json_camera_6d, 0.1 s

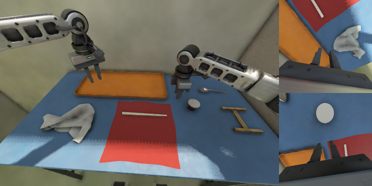R 193 5 532, 8 67 74, -7 74 -67, 28. L -195 -66 464, 0 71 71, -78 45 -45, 26. Base. Camera 466, 0 -70 -71
{"right": {"position": [0.193, 0.005, 0.532], "rotation": [0.994, -0.006, -0.106, -0.067, 0.742, -0.667], "gripper": 0.028}, "left": {"position": [-0.195, -0.066, 0.464], "rotation": [0.630, 0.550, -0.548, -0.777, 0.445, -0.446], "gripper": 0.026}, "base": [0.000, 0.000, 0.000]}

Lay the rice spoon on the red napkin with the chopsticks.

{"right": {"position": [0.240, -0.008, 0.546], "rotation": [0.992, -0.020, -0.128, -0.070, 0.751, -0.656], "gripper": 0.028}, "left": {"position": [-0.198, -0.059, 0.474], "rotation": [0.735, 0.480, -0.479, -0.678, 0.520, -0.520], "gripper": 0.026}, "base": [0.000, 0.000, 0.000]}
